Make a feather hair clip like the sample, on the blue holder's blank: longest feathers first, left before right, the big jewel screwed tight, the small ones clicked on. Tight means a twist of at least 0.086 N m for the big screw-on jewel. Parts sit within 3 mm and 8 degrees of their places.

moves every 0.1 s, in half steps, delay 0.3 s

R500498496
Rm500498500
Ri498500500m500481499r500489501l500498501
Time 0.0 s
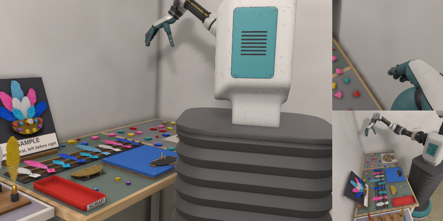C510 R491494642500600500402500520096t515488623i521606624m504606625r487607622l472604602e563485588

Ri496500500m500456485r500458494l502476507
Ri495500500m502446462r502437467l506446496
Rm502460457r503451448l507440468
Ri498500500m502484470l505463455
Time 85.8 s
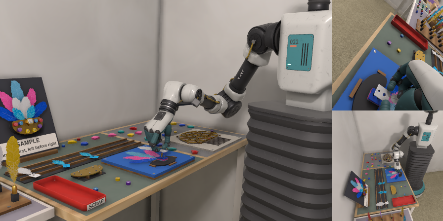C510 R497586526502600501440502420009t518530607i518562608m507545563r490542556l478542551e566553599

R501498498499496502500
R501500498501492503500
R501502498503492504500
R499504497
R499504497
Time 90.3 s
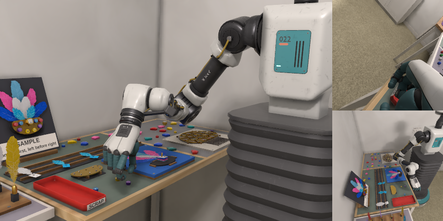C510 R476583452500600502471502404015t517525607i518568608m507543574r490540566l479539559e516550545

hold
hold
hold
hold
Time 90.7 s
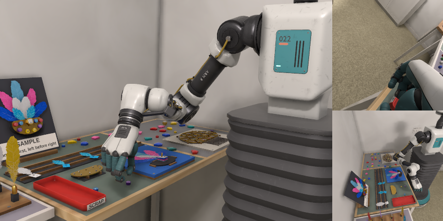C510 R477583453500600501472501404015t517525607i518568608m507543574r490540566l479539559e517551545

hold
hold
R475498512
R448500524500502500500
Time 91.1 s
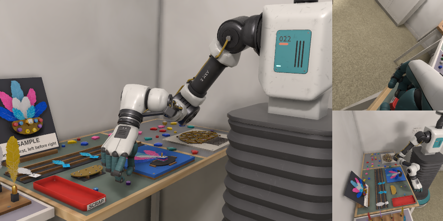C510 R476583452500600502471501404015t517525607i518568608m507543574r490540566l479539559e517551545

R423500535500504500500
R409500541500504500500
R403500543500504500500
R405498544497504501500
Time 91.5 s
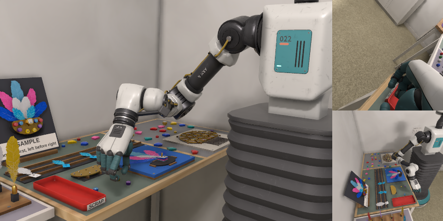C510 R469583455500600502471502404015t517525607i518568608m507543574r490540566l479539559e506538552

R404500545499504502500
R404498545499504502500
R404500545500506500500
R404498545
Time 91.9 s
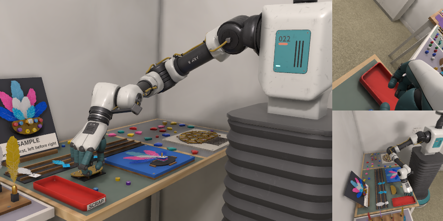C510 R449583465500600501468501405015t517525607i518568608m507543574r490540566l479539559e494518556

R405500544500504500500
R404500545499504502500
R407500545499504502500
R411502542501504503500
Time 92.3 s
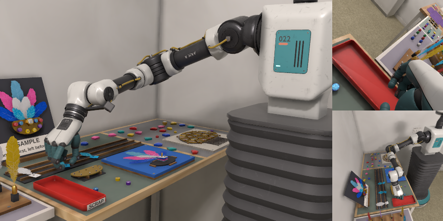C510 R428584475500600501465501406015t517525607i518568608m507543574r490540566l479539559e491520551

R429516534
R450532525502502501500
R474540513
R494536503
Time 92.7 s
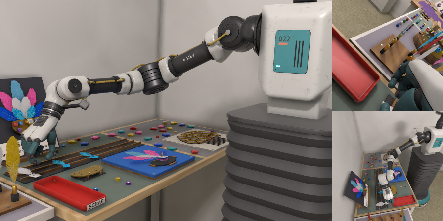C510 R409585484500600500462500407015t517525607i518568608m507543574r490540566l479539559e488527538

R502520501
hold
R504494502500500500500
R504494500
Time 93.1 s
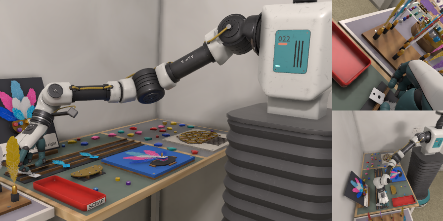C510 R403593486500600500462500408015t517525607i518568608m507543574r490540566l479539559e487531529

hold
R503500499
R504508497
R504512497
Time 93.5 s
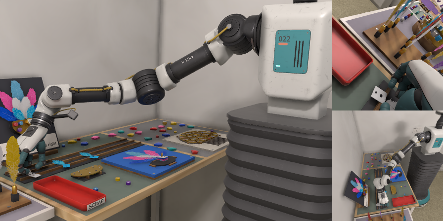C510 R403593486500600500462500408015t517525607i518568608m507543574r490540566l479539559e487531529

R503510499
R504506500
hold
R504498500
